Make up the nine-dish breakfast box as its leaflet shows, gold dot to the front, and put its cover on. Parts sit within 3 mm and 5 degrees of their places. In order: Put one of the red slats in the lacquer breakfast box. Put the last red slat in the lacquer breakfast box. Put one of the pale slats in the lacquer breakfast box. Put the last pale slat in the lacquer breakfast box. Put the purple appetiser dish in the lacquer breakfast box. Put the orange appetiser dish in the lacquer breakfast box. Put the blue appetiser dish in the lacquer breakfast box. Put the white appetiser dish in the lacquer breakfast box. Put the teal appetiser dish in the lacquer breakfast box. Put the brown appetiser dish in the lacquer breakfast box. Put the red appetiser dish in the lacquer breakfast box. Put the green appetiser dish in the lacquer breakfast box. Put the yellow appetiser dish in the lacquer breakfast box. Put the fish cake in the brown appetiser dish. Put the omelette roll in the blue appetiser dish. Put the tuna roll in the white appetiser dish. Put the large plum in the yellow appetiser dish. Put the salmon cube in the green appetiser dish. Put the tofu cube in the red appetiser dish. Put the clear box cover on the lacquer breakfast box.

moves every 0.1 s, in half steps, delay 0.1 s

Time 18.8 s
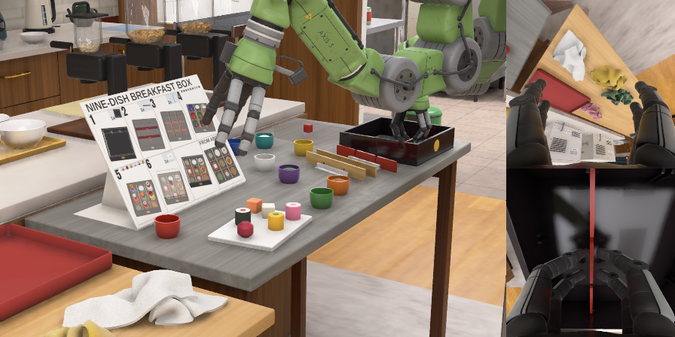C516 R611650836500600501418500557017t519484646i518516647m482516646r482484646e629592761 L488581573463593493518500402126t518574647i518426647m482426647r482574647e557570617

R500432498500498500500
R489422485498486500500
R476424469498472500500
R455450446498450500500
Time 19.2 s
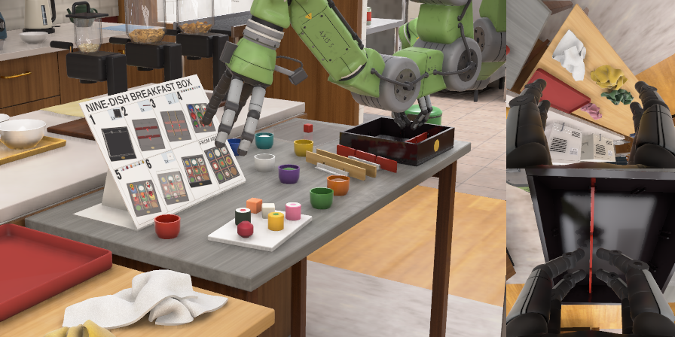C516 R609636834500600501414500551017t519484646i518516647m482516646r482484646e628588760 L488581573463593493518500402126t518574647i518426647m482426647r482574647e557570617

R436480425498430500500
R428496414498420500500
R426500414498418500500
R428500416498420500500
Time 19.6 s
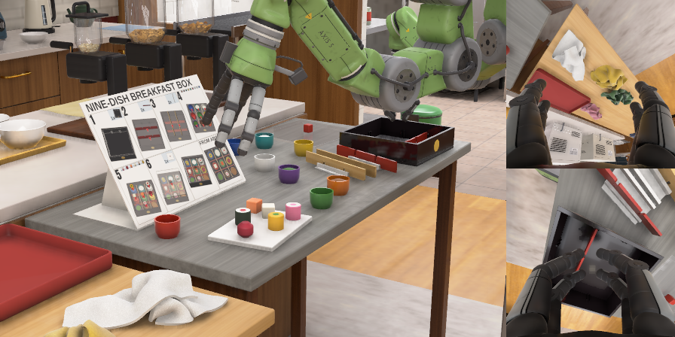C516 R598631821500600501401500511017t519484646i518516647m482516646r482484646e627588751 L488581573463593493518500402126t518574647i518426647m482426647r482574647e557570617

R434500422498424500500
R443500433498434500500
R455500446498446502500
R468500460498462502500
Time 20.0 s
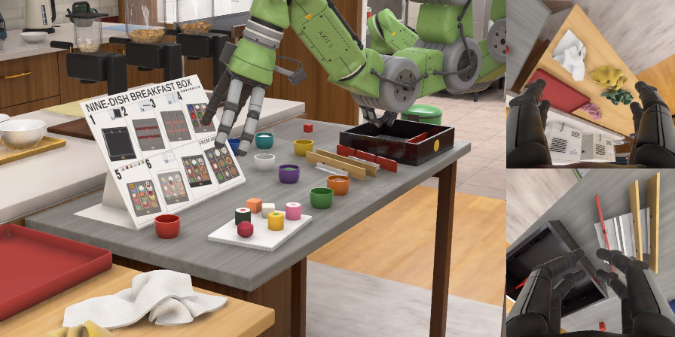C516 R584631804501600500410501457017t519484646i518516647m482516646r482484646e625588742 L488581573463593493518500402126t518574647i518426647m482426647r482574647e557570617

R479502473500474500500
R491500487
R498498498498496502500
R502498500
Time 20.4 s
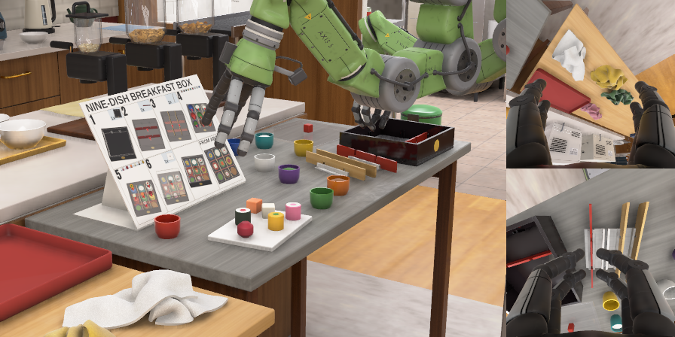C516 R578631798501600501420501439017t519484646i518516647m482516646r482484646e625587740 L488581573463593493518500402126t518574647i518426647m482426647r482574647e557570617

hold
R504504500
R500516504
R495534510e496508504
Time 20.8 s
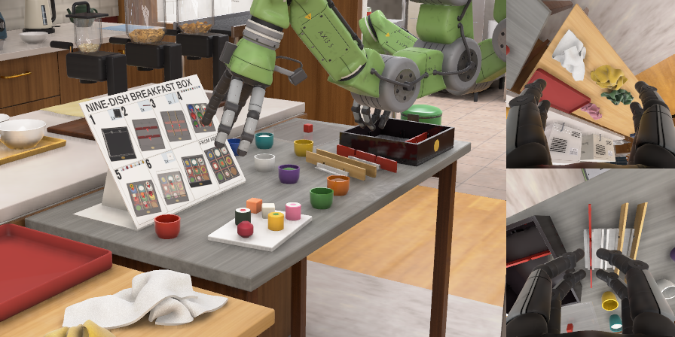C516 R578632798500600500421500439017t519484646i518516647m482516646r482484646e625588740 L488581573463593493518500402126t518574647i518426647m482426647r482574647e557570617

R491554516500498500500
R491566518502496500500
R491564516
R495556510
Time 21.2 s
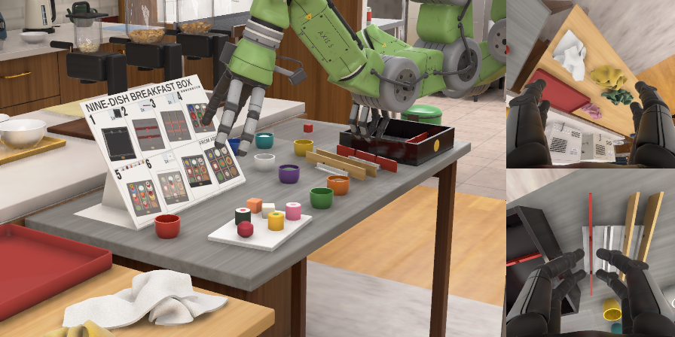C516 R576644801501600500422500438017t519484646i518516647m482516646r482484646e623592742 L488581573463593493518500402126t518574647i518426647m482426647r482574647e557570617

R500544504
R502532500
R502518500
R502506500
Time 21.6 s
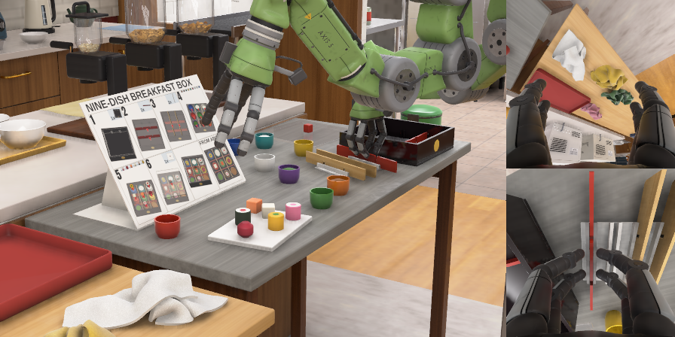C516 R575653802500600500422500438017t519484646i518516647m482516646r482484646e623594742 L488581573463593493518500402126t518574647i518426647m482426647r482574647e557570617

hold
hold
Rt500503500i500497500m500498500r500502500
Rt500505500i500495500m500495500r500505500
Ri500495500
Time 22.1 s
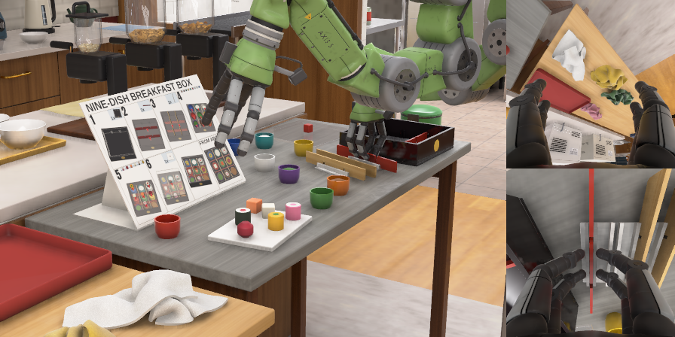C516 R575653802500600500422500438014t519485646i518515647m482515646r482485646e623594742 L488581573463593493518500402126t518574647i518426647m482426647r482574647e557570617

Rt500505500i500495500m500495500r500505500
Rt500505500i500495500m500495500r500505500
Rt500505500i500495500m500495500r500505500
Rt500505500i500497500m500495500r500505500
